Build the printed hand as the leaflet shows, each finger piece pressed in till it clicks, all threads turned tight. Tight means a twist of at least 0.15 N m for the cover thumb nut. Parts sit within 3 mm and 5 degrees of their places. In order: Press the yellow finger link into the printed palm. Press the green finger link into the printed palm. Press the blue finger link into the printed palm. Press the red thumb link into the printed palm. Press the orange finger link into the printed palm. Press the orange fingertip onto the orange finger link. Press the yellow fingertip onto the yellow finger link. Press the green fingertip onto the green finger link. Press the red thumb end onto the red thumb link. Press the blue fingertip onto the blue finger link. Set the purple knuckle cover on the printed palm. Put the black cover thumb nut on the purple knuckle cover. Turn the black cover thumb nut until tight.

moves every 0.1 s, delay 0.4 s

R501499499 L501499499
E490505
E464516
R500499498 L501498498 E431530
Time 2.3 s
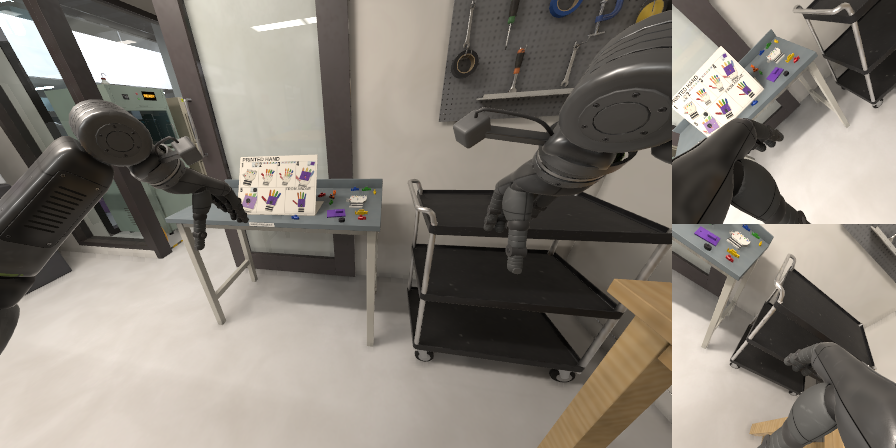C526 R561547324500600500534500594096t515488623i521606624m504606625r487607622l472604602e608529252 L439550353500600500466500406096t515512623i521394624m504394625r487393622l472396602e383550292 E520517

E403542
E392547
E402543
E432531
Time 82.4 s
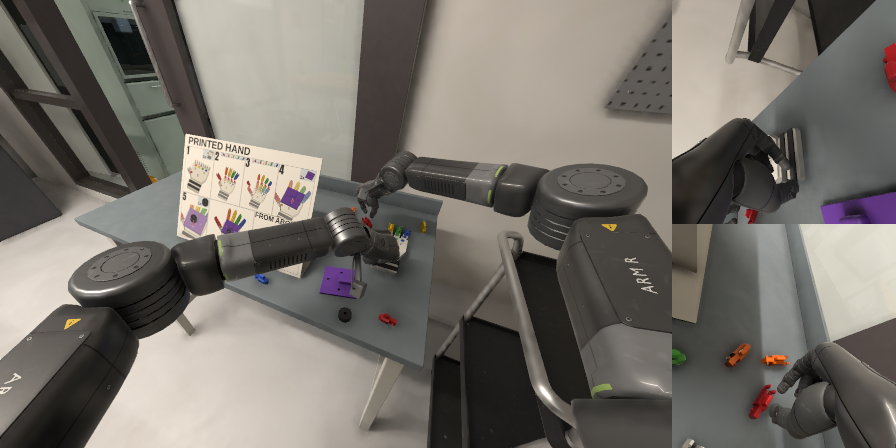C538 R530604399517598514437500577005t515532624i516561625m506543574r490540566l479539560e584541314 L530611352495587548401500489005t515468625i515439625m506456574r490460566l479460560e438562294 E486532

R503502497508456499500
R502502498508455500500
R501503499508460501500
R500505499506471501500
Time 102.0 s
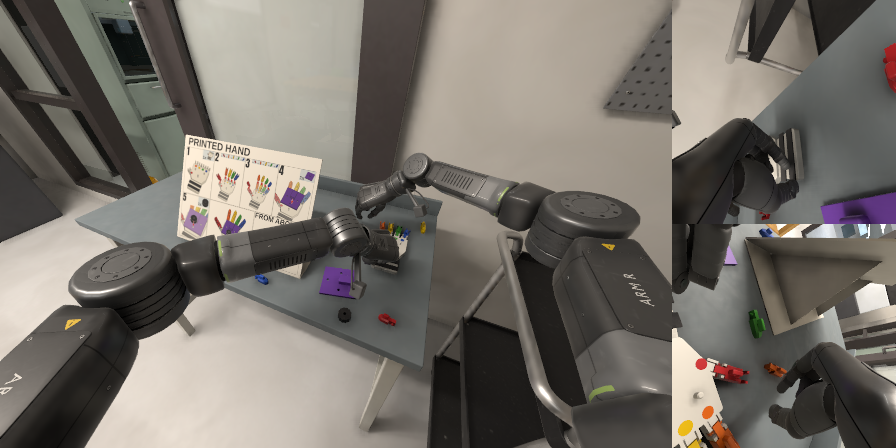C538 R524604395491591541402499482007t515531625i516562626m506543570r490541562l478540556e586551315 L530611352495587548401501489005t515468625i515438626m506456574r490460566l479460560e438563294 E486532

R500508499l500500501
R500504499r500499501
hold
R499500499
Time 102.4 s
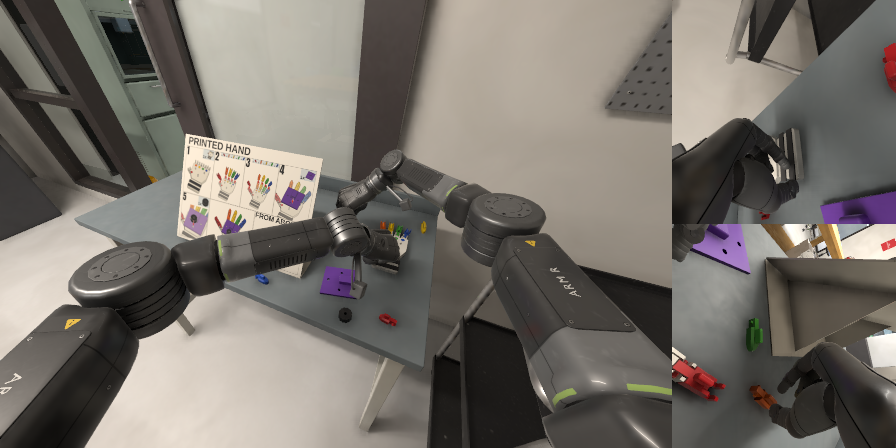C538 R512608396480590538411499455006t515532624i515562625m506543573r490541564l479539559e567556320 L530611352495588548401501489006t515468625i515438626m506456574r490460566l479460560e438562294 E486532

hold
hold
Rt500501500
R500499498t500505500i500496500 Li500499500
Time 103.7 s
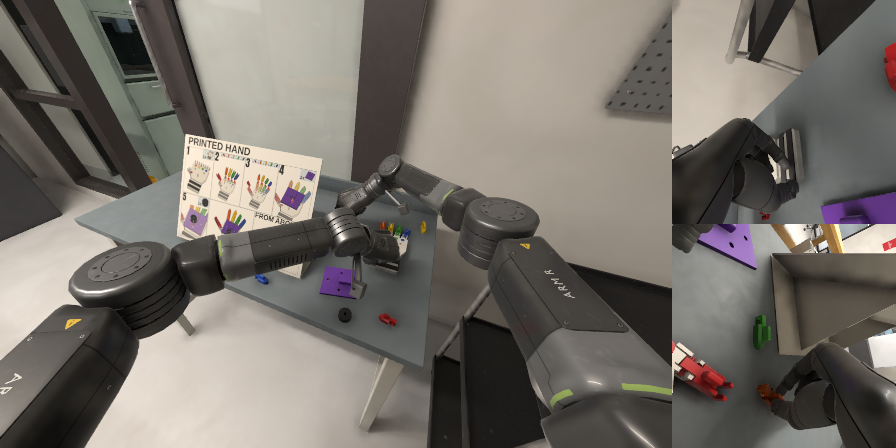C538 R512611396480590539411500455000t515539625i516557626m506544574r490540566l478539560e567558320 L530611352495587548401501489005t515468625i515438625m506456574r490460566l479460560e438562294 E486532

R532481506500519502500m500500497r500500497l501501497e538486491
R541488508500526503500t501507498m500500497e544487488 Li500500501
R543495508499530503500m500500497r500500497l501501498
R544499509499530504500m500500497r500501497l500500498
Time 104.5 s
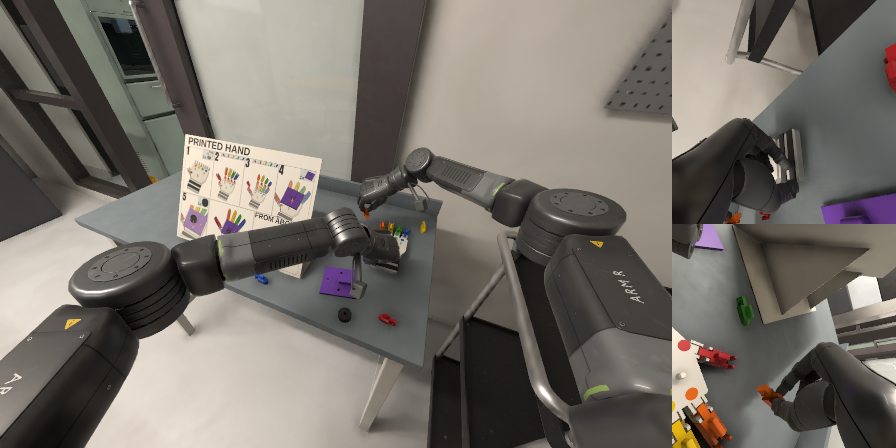C538 R531602400494590543400496496000t515539624i516556625m507544568r490540560l479540554e586550314 L530611352495587548401501489005t515468625i515439626m506456574r490460566l479460560e438562294 E486532

R502501500m500501498r500501499l500501499
hold
hold
R500500498499499499500m500500499r499501499l500501500
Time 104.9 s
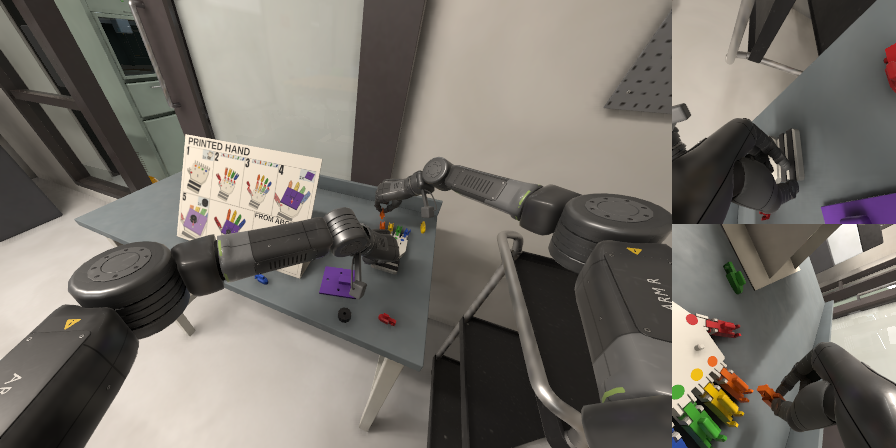C538 R543605403502590544402492521000t515539624i516556625m507544565r490541557l479540552e595549310 L530611352495587548401501489005t515468625i515439626m506456574r490460566l479460560e438563294 E486532

R501502497498498498500
R501503497
R500503497 Li500499500
R499504497
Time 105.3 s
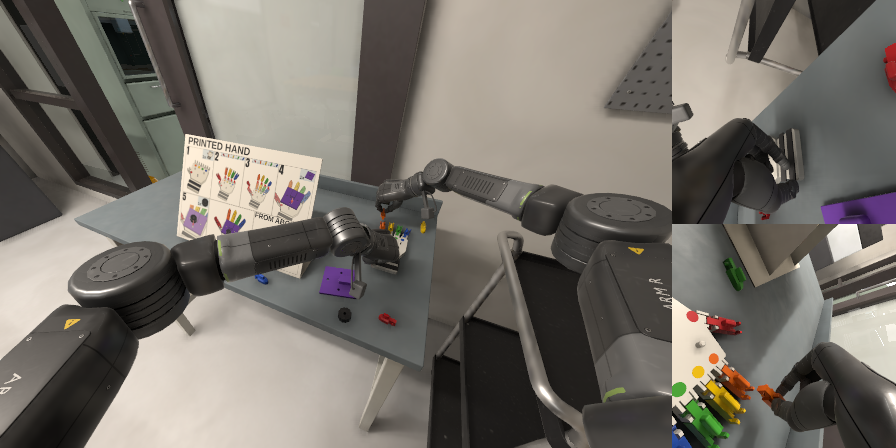C538 R544605403503590544403492521000t515539624i516556625m507545563r490542556l478541551e596549309 L530611352495587548401501489005t515468625i515438626m506456574r490460566l479460560e438562294 E486532

R499505497
R499505497
R499504497
R499504497
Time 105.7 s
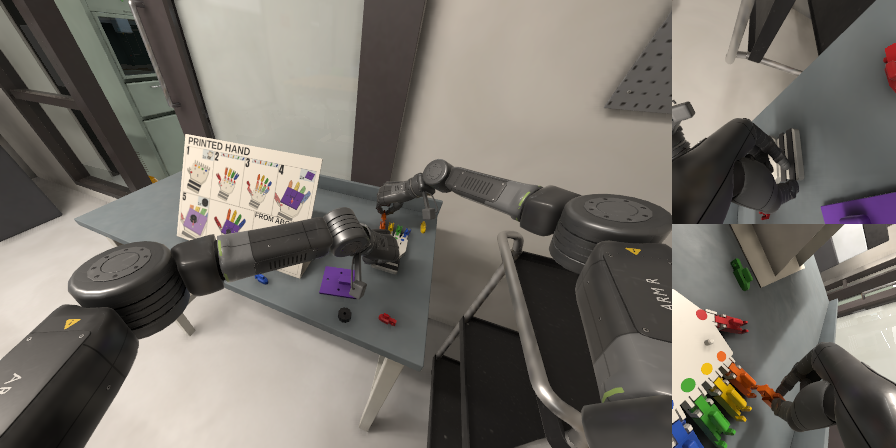C538 R544606402503590543402494520000t515539624i516556625m507545563r490543556l478542551e596549310 L530611352495587548401501489005t515468625i515438625m506456574r490460566l479460560e438562294 E486532

R499505498
hold
hold
hold
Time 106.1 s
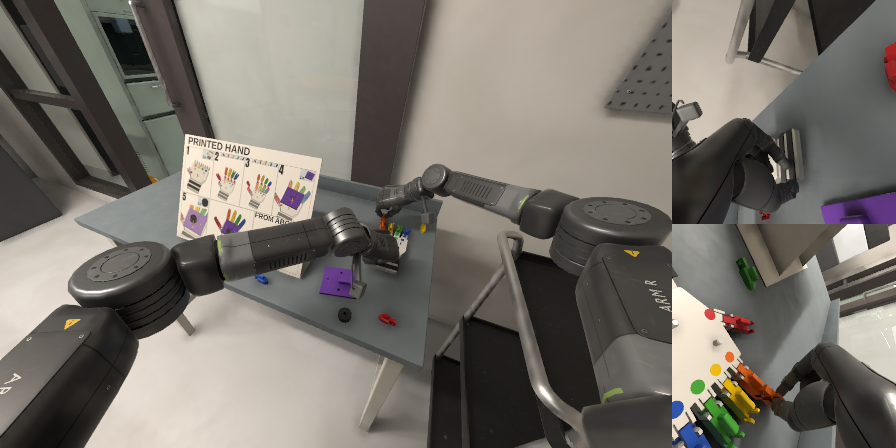C538 R544609402503590543402494520000t515539624i516556625m507545563r490543556l478542551e596550309 L530611352495587548401501489005t515468625i515438625m506456574r490460566l479460560e438562294 E486532

R500503499
R500508499
R499513499
R500519499
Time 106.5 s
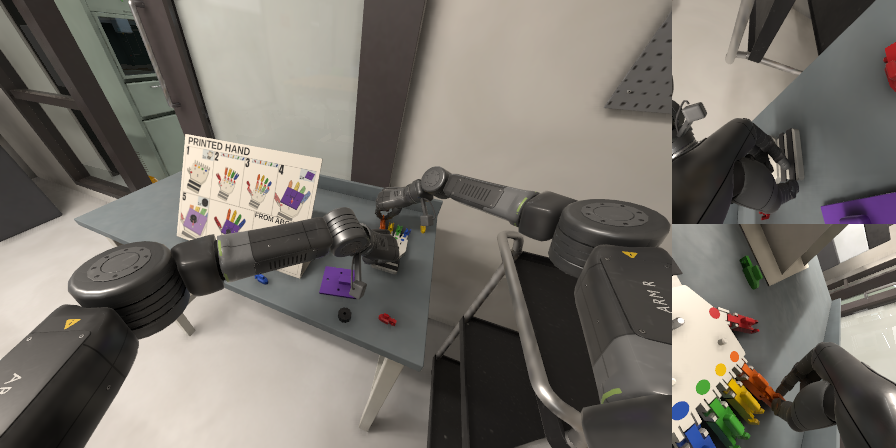C538 R544610401503590543402494520000t515539624i516556625m507545563r490543556l478542551e596551309 L530611352495587548401501489005t515468625i515438625m506456574r490460566l479460560e438562294 E486532

R500520499
R501517499t502506498i501494498m500499501r500500501
R501509499
R501501499m500499502r500500502l501499501
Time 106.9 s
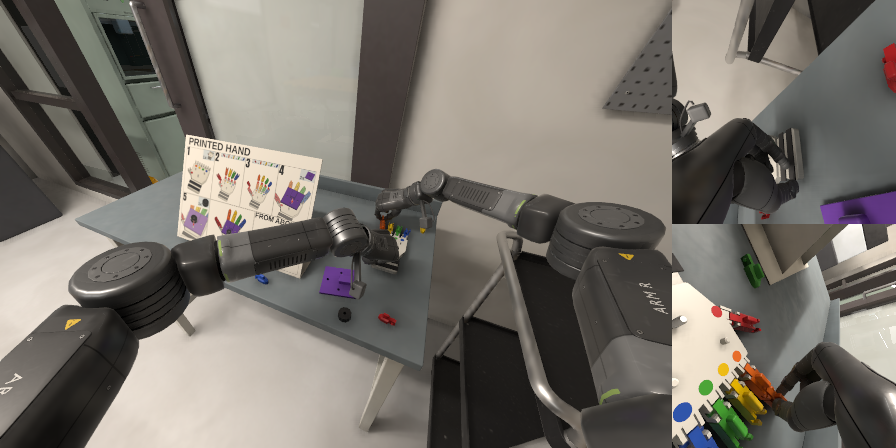C538 R544612402503590544402493520000t514540624i516556625m507545563r490543556l478542551e596553310 L529611353495587548401500489006t515468625i515437625m506456574r490460566l479460560e438563295 E486532

R500496499
R500492499e498493502
R500492499t501507498i501492498
R499494499500500500500t501505499i501495499
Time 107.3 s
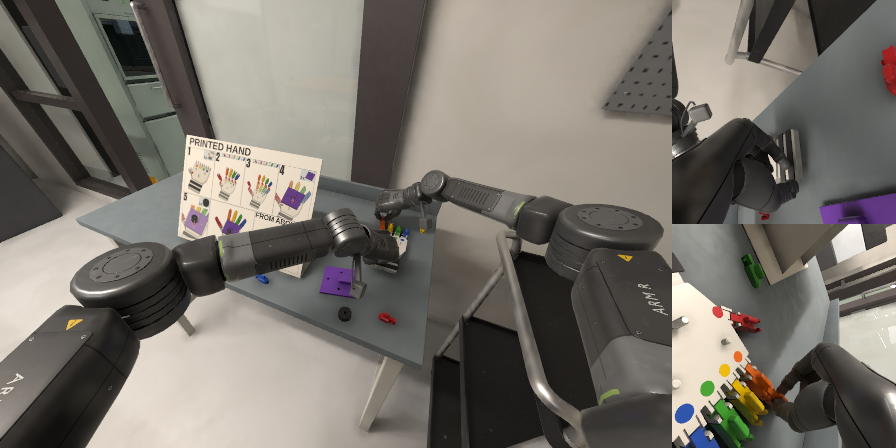C538 R544612402503590544402493520000t513540624i516556625m507544564r490542557l478542551e596553310 L530611353495587548401501489005t515468625i515439625m506456574r490460566l479460560e438563295 E486532

Rt500503499i500496499m500500501l500500501
Rm500500502r500499501l500500502 Li500499501
Rt500504499r500499502
R499504498m500500502
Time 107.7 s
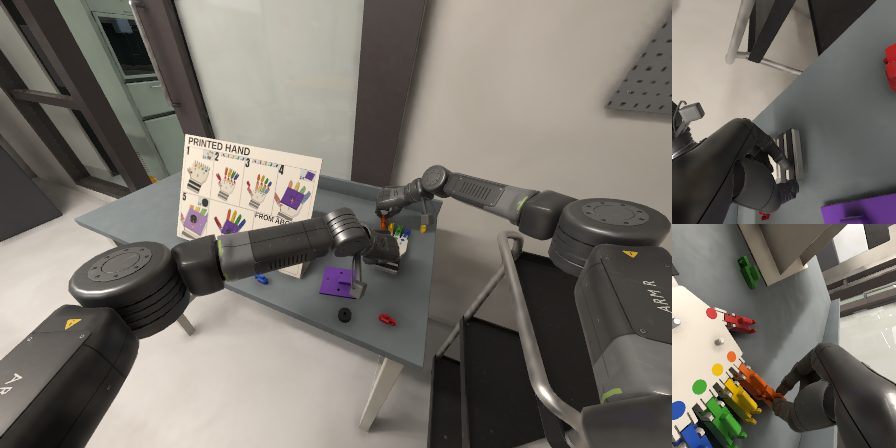C538 R544610402503590543402494520000t514540624i516556625m507544565r490542558l479541552e596551310 L530611352495588548401501489005t515468625i515439625m506456574r490460566l479460560e438563294 E486532

R499511499 Li500498501
R500517499
R500520499
R501521499t503505499i501496499
R501519499i501494498
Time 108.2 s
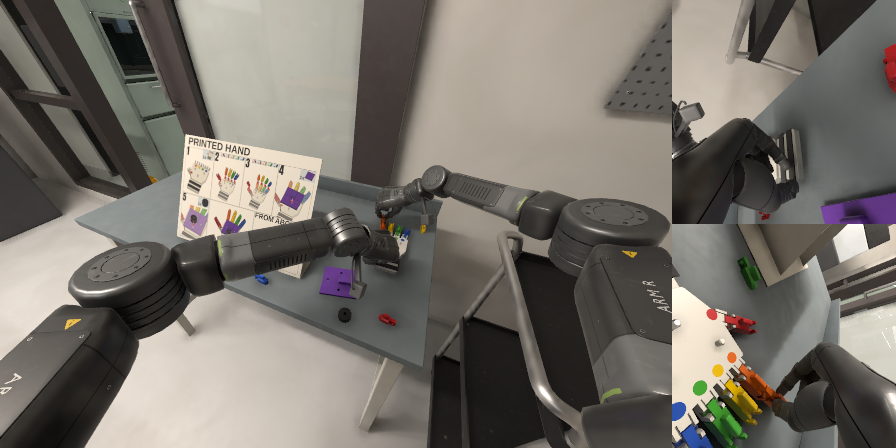C538 R544610402503591542402494520000t514539624i516556626m507544567r490542560l478541554e596551310 L530611352495588548401501489005t515468625i515439626m506456574r490460566l479460560e438563294 E486532

R501510499t504506499i501493498m500500499r500500499l501500499 Li501501499
R501500499t504506498m500500498
R501495500r500501498 L498504501
R500492499
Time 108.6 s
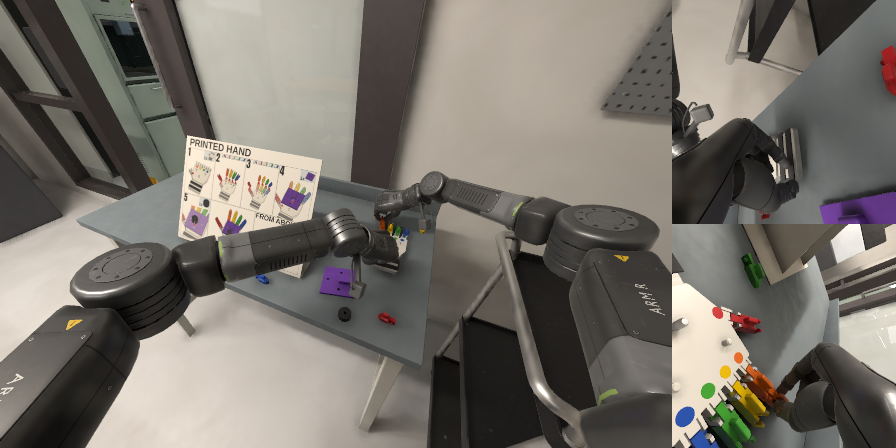C538 R544612403502590544402492520000t512539624i516557625m507544568r490542560l478541554e596554311 L529611353495587548401500489006t515468625i515437626m506456574r490460566l479460560e438563296 E486532

R499492498t501507498e500493499
R499494498t501506498i501495498
Rt500504499i500497499r500499501
Rm500500501l500500501
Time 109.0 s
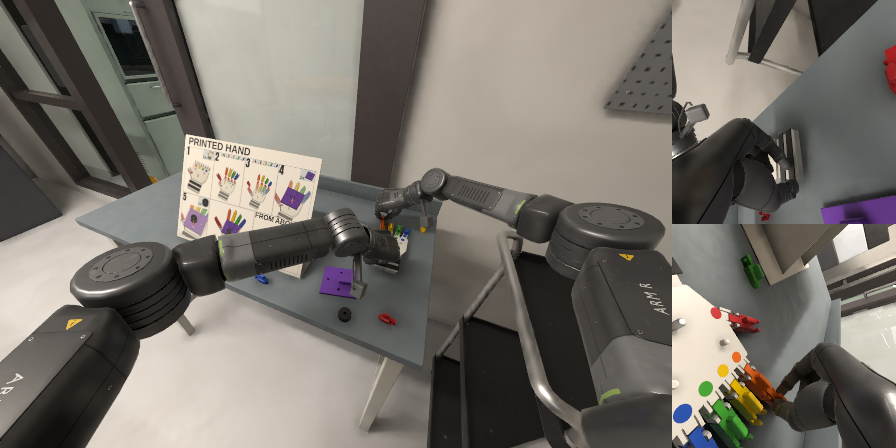C538 R544611402503591542402494520000t514539624i516557625m507544566r490542559l479541553e596553310 L530611352495588548401501489005t515468625i516439625m506456574r490460566l479460560e438563294 E486532

R499500499i501496499
R499505499m500500502r500500501
R499511499
R500518499
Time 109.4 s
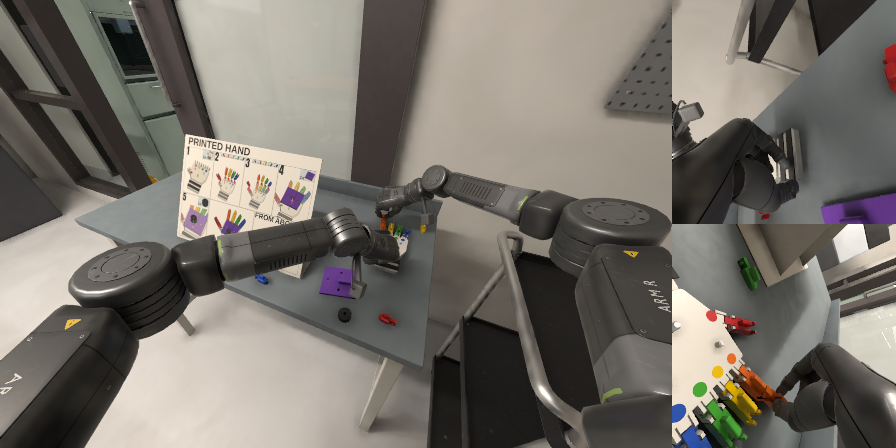C538 R544610402503591542402494520000t514539624i516557625m507544566r490542558l479541553e596551310 L530611352495587548401501489005t515468625i516438625m506456574r490460566l479460560e438563294 E486532

R500521498
R500522498t503506498i500495498 Li500501500
R501520499i501494498m500500499r500500499
R501509500t505507499i501493498m500500498l501500499
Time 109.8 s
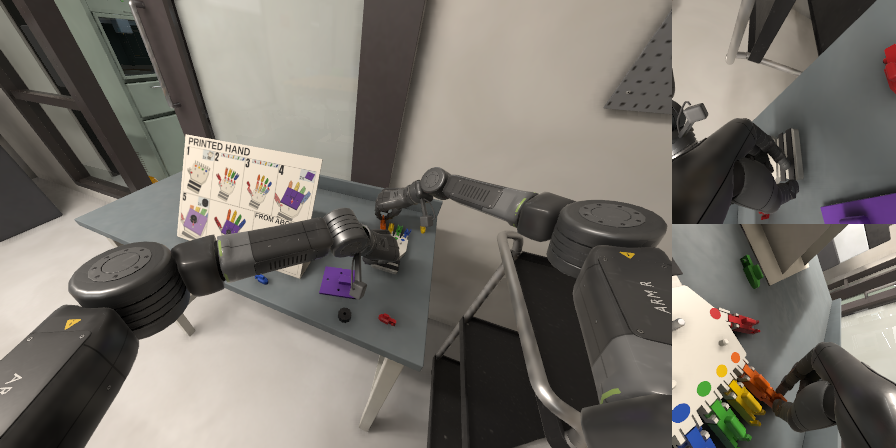C538 R544612402503590542402494520000t513539624i516557625m507544568r490542560l478541554e596552310 L530611352495587548401501489005t515468625i516438625m506456574r490460566l479460560e438563294 E486532

R501499499
R500494499 Li500501500
R499491499t503507498e499492500
R499491499r500501499
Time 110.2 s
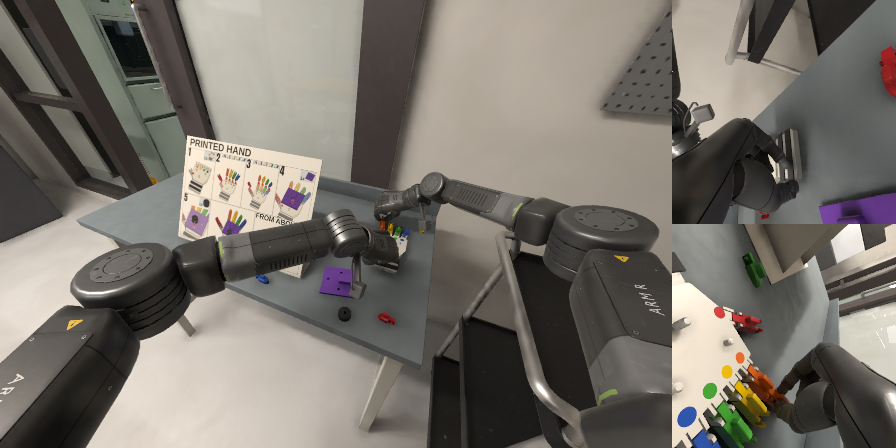C538 R544613403502590544402492520000t511539623i516557625m507544568r490542560l478541554e596554311 L530611353495587548401500489006t515468625i515438625m506456574r490460566l479460560e438563296 E486532

Rt501506498i501494498 Li500499501
Rt500505498i501495498 Li500499501
Rt500504499i501497499r500500501 Li500499501
Rt500503499l500500501 Li500498501
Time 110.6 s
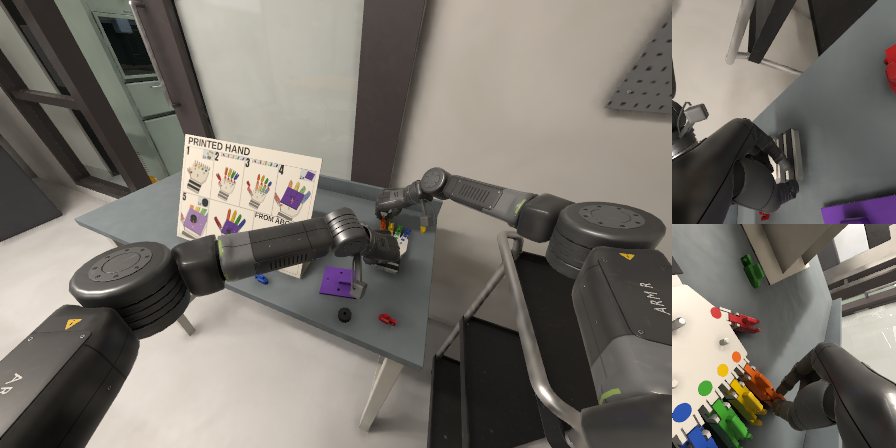C538 R544611402503591542402494520000t514539624i516556625m507544566r490542559l479541553e596552310 L530611352495588548401501489005t515468625i516440625m506456574r490460566l479460560e438563294 E486532

R499500498t500501500i500499500r500499500l500500501 Li500498500
R499503498t500499500i499500500r500500499l500500499 Li500497500
Ri499501500l500500499
R500498499t500498500i499502500
R502490499499504500500t501497500i500503500
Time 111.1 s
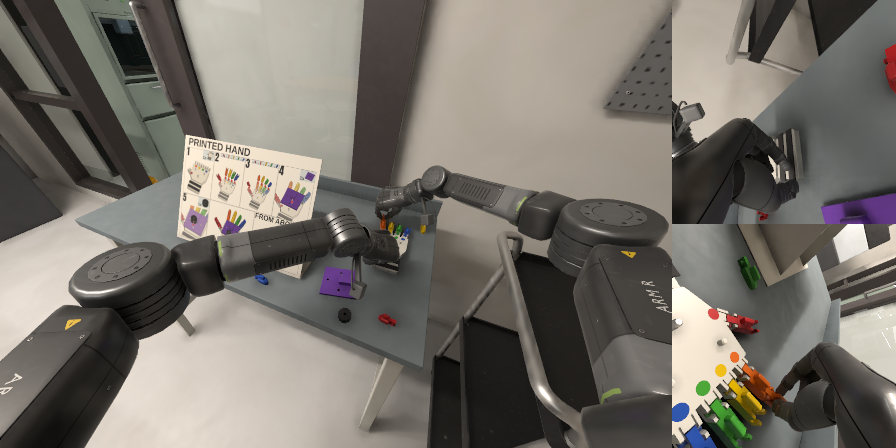C538 R544610402503591542402494520000t513538624i516557625m507544566r490542559l479541553e596551310 L530611352495587548401501489004t515468625i515440626m506456574r490460566l479460560e438563294 E486532

R504482499498510500500t500496500i499504500
R507483498497521501500t500496500r500500501l500500501
R509489497495530501500t501497500i500501500m500499503r500498503l500500503e499464494 Li499497501
R510494496495533502500m500498504r500497504e490458497 Le503503501
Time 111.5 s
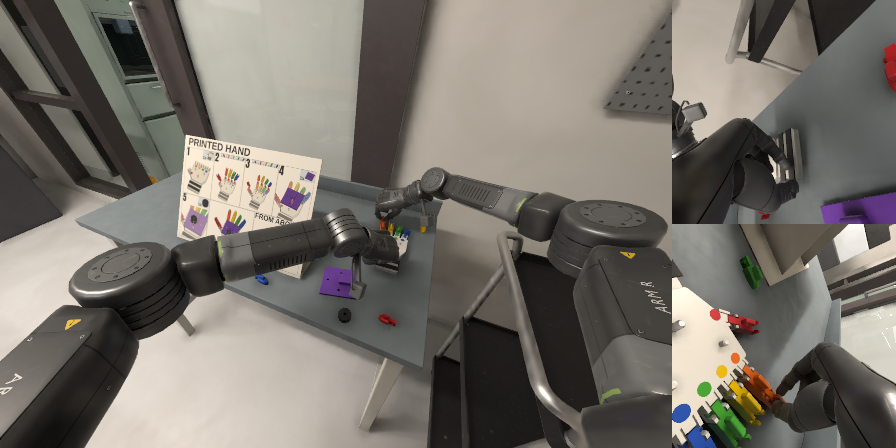C538 R544611402503591542402494520000t513537625i516558626m507544566r490542558l478541553e596551310 L530611352495587548401501489005t515468625i515439625m506456574r490460566l479460560e438563294 E486532

R510496497495533503500m500498504r500498504l500500503e481458499
R510497498495533504500m499499503e478466501
R510498498496533504500i500501500r500500502l500500502e484482502
R510500498496534504500m500500502r500500502e490492501
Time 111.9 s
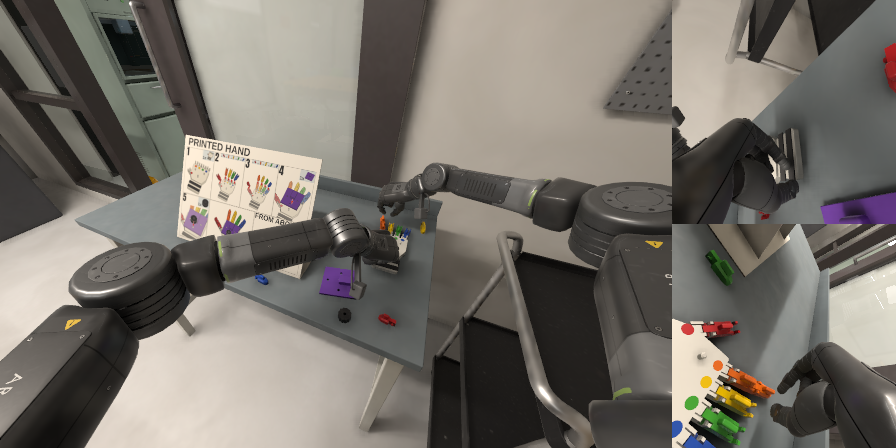C538 R547605401513593535411495546005t514533625i515561626m507544567r490542559l478540554e597541308 L529611352495587548401501489005t515468625i515439625m506456574r490460566l479460560e438563294 E486532

R511499499497534505500m500501502r500501503l501499503e494500503 Li500497500
R511498499498538506500e497507504
R513499497498543507500i500499500e499518508
R514498497499546508500m500501501e499522509
